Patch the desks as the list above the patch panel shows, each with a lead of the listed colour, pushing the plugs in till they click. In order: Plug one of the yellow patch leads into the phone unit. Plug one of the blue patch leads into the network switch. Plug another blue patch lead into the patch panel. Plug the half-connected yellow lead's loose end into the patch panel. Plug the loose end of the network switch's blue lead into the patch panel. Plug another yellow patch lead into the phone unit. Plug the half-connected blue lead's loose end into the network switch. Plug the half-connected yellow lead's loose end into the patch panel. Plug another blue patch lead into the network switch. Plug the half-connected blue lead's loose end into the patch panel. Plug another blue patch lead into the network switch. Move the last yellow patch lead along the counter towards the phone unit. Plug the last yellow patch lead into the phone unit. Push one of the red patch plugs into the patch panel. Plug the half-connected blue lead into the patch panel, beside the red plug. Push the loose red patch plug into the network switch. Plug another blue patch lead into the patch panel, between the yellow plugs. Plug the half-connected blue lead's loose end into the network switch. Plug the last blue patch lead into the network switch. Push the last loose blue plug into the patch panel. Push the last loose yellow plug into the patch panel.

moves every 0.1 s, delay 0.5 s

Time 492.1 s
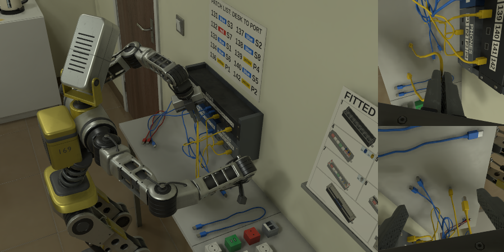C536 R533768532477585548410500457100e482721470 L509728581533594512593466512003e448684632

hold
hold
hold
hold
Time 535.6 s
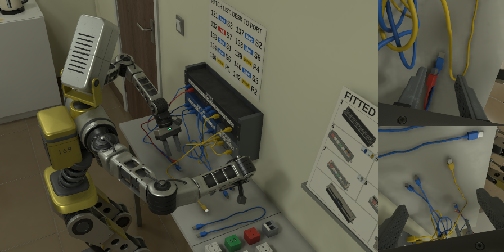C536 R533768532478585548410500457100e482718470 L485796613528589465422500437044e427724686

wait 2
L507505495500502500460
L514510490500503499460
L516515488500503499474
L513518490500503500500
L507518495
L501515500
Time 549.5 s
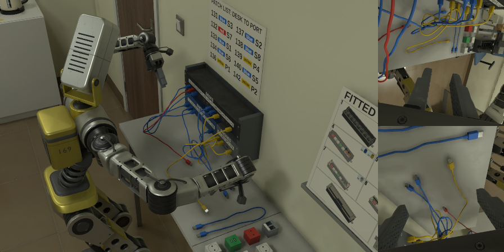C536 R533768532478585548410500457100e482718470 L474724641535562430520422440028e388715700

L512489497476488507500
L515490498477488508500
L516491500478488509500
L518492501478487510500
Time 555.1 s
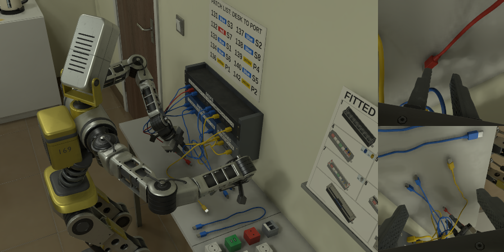C536 R533768532478585548410500457100e482718470 L497801621552585510538466586028e442716671

L500500500500501500494
L501501499498505500500
L501503499495509501500
L502505498492515501500
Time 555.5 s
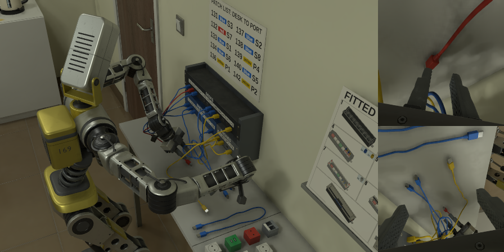C536 R533769532478585548410500457100e482718470 L498802621557582503546465582028e441717673

L502506497490519502500
L501507498490519503500
L500507498491517502500e498493501
L501509498493511501500e500499500
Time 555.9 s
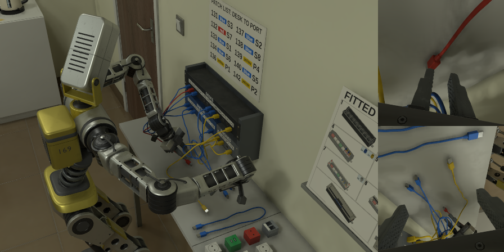C536 R533769532478585548410500457100e482718470 L499802620557582499550467580022e440717674

L502510498496506501500e504503496
L502509498
L501508499
L500504499
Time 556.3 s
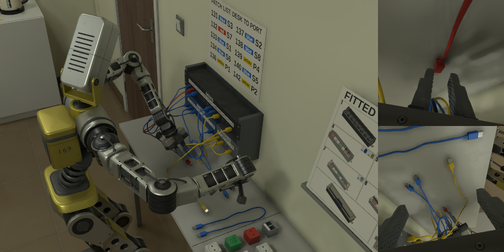C536 R533768532478585548410500457100e482718470 L499805619550582473570479568022e436716678

L499502499500500500478
hold
L500501500
hold
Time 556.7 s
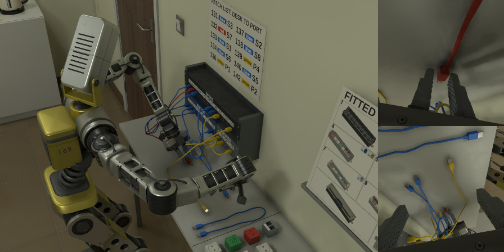C536 R533769532478585548410500457100e482718470 L500809619547581465576483563022e437716677

hold
hold
L498501501501495501500
L496500501502490502500
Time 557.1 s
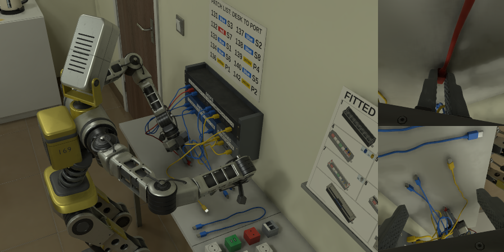C536 R533768532478585548410500457100e482718470 L500810618547581465576483563012e437717677

L493499501503484503500
L491499502503479504500
L489497502503475504500
L488496502503473505500e506508493
L487496501503473505500
L486496502503473505500
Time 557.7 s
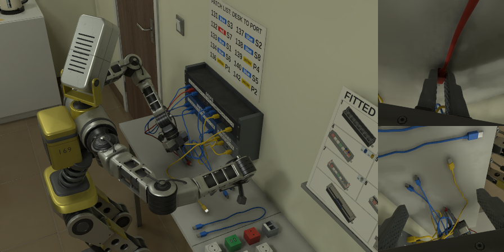C536 R533769532478585548410500457100e482718470 L499810618548582469572483568012e436720679

L483492502501474503500
L481486501500475500500e505500495
L479478501499476495500
L480472502498478491500
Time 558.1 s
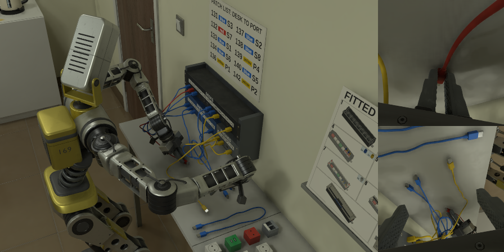C536 R533768532478585548410500457100e482718470 L494808619550586491545484588012e435726679

L485468501494481489500
L493467499490484489500
L503468496484488490500e487495513
L512470494479490491500e482496518
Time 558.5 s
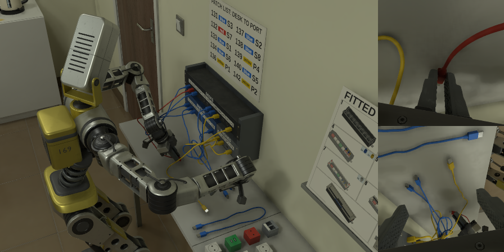C536 R533769532478585548410500457100e482718470 L487805620546588511509483598012e438727676

L518471493476492492500e479499519
L520471493475493492500e479501517
L521470493475494490500
L521470493475493489500
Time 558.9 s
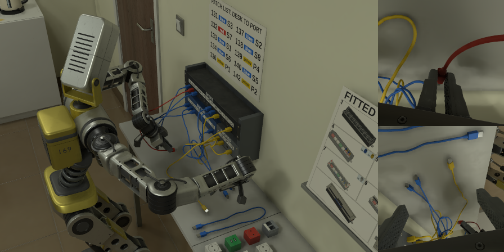C536 R533768532478585548410500457100e482718470 L481791620554582518478493597012e436727678

L520473495475493491500
L518477497475493493500
L515483500475493495500e483511508
L512489503474493497500
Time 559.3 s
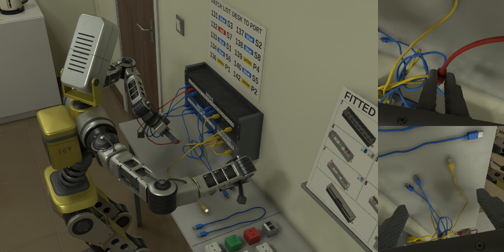C536 R533769532478585548410500457100e482718470 L487778617563577499467529590012e428726685

L509494505474494498500
L508498507475496497500
L508498508477497494500
L508497509479498491500
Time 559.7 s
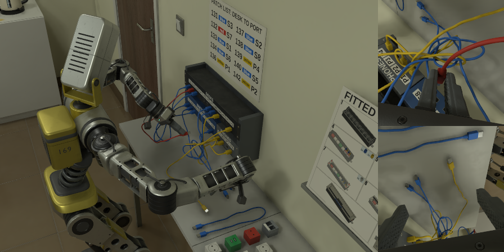C536 R533768532478585548410500457100e482718470 L496767615574564479464564568012e420731690

L507497509481499487500
L508497509484499485500
L508498509488500484500
L509499509491500484500
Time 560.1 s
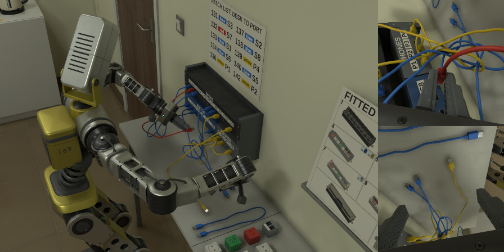C536 R533768532478585548410500457100e482718470 L500763617579550464463585536012e411738693

L511504509495500487500
L513510508497500491500
L514514507499500494500
L514515506
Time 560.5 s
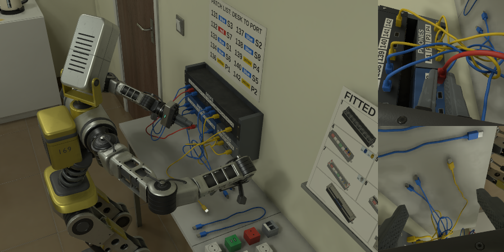C536 R533768532478585548410500457100e482718470 L504762621586524455478597509012e401751692

L512512505
L509509503
L505505502
hold
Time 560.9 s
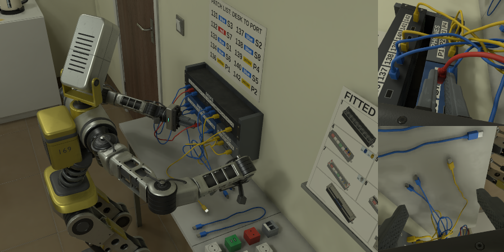C536 R533768532478585548410500457100e482718470 L508764625588503453497600501012e397763685

hold
hold
hold
L504501502499500500500
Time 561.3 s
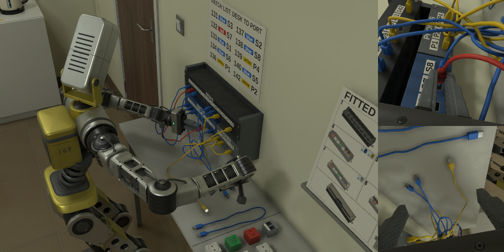C536 R533768532478585548410500457100e482718470 L514770627589501453499600501012e400766683

L508501504
L509501504
L508501503
L508500504
L508500503
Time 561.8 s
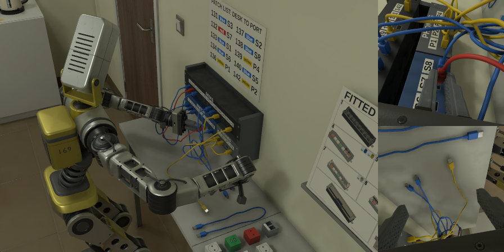C536 R533768532478585548410500457100e482718470 L514770627589501454499600500012e400765683

hold
L504500501
hold
hold
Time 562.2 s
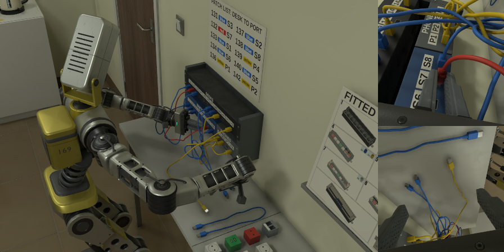C536 R532768532478585548410500457100e482718470 L517770629589500453499600500012e402765683

hold
L505500501
L506500501
L507500502
hold
L507500502
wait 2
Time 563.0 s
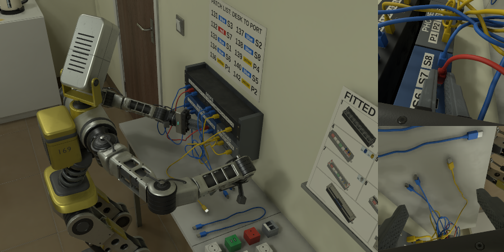C536 R532768532478585548410500457100e482718470 L518770629588500453499600500012e403764683

R501501500 L507500502500502500500
L507500502500504500500
L506500503500505500500
L506500503500505500500
hold
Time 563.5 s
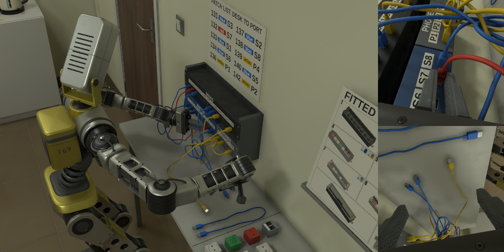C536 R532768532478585548410501457100e482718470 L518770629588500453499600500012e403764683

hold
hold
hold
hold
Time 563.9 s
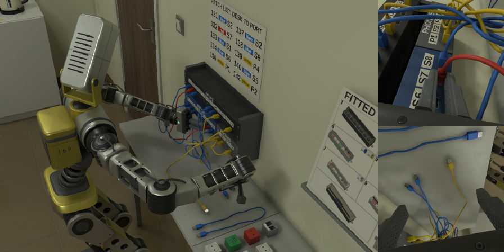C536 R532768532478585548410501457100e482718470 L518770630584500446500600499012e406758686

L507500500500495500500
L507500499500490500500
L507500498500488500500
L507500498500489500500
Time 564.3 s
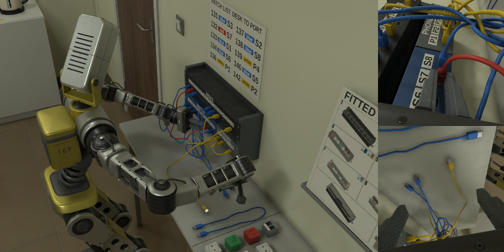C536 R532768532478585548410501457100e482718470 L518770630584500446500600499012e406758686

L506500499500493500500
hold
L506500499500498500500
hold
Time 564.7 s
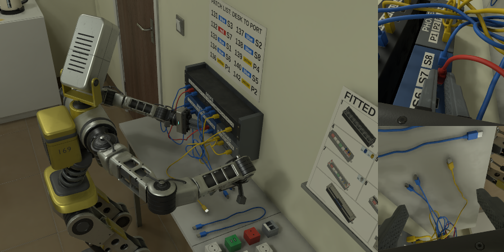C536 R532768532478585548410500457100e482718470 L518770629589500453499600499012e404763683

hold
hold
L507500500500500500500
L509500501
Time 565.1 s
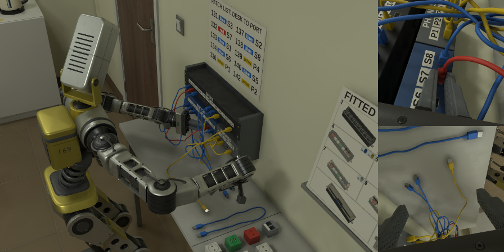C536 R532768532478585548410500457100e482718470 L518770629592500460500600499012e402769679

L511500502500501500500
L513500504500502500500
L515500505500502500500
L514500504
L514500504
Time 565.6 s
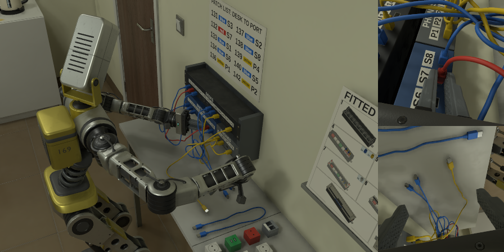C536 R532768532478585548410501457100e482718470 L518770629592500460500600499012e402769679

hold
L511500502
L508500501
L507500501
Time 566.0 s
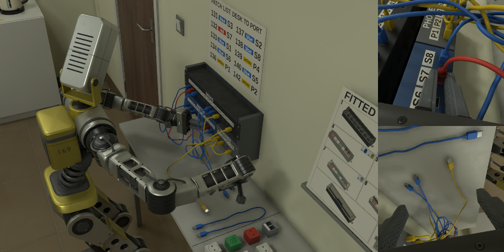C536 R532768532478585548410501457100e482718470 L519770630589500455500600499012e403766681

hold
hold
L501501500500500500500
hold
hold
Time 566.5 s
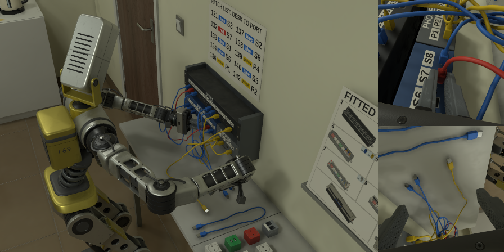C536 R532768532478585548410501457100e482718470 L519770630590500456500600499012e403765681

hold
L500500500
hold
hold
hold
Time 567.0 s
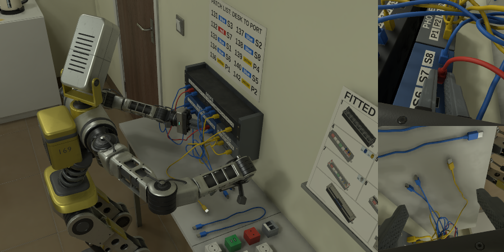C536 R533769532478585548410500457100e482718470 L519770630590500455500600499012e403766681

L500500500500500500510
L500500500500500500509
hold
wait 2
L499499502
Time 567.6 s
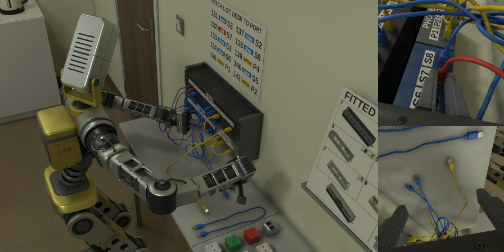C536 R533769532478585548410500457100e482718470 L519770630590500456500600499012e403766681

L495498503500499501500
L486494502501499502500
L477488499503500504500
L472481495506501509500
L471477490509502513500
L472476488512502516500
